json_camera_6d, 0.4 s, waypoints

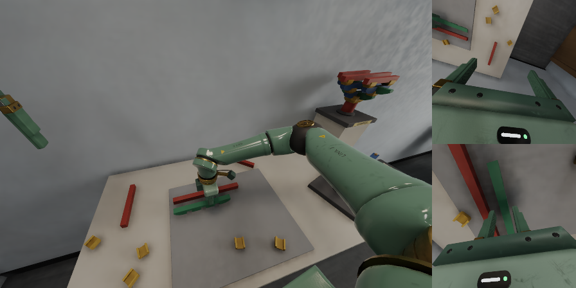R -27 216 588, 1 79 62, 27 59 -76, 36. L -390 9 253, 0 79 61, -92 24 -31, 110. Base. Head -23 38. Camera 603, 0 -79 -62
{"right": {"position": [-0.027, 0.216, 0.588], "rotation": [0.964, -0.174, 0.203, 0.267, 0.592, -0.760], "gripper": 0.036}, "left": {"position": [-0.390, 0.009, 0.253], "rotation": [0.392, 0.564, -0.727, -0.920, 0.241, -0.309], "gripper": 0.110}, "base": [0.000, 0.000, 0.000], "head": [-0.400, 0.662]}

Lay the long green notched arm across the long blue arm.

{"right": {"position": [-0.027, 0.247, 0.610], "rotation": [0.964, -0.174, 0.203, 0.267, 0.592, -0.760], "gripper": 0.036}, "left": {"position": [-0.390, 0.009, 0.253], "rotation": [0.392, 0.564, -0.727, -0.920, 0.241, -0.308], "gripper": 0.110}, "base": [0.000, 0.000, 0.000], "head": [-0.400, 0.662]}
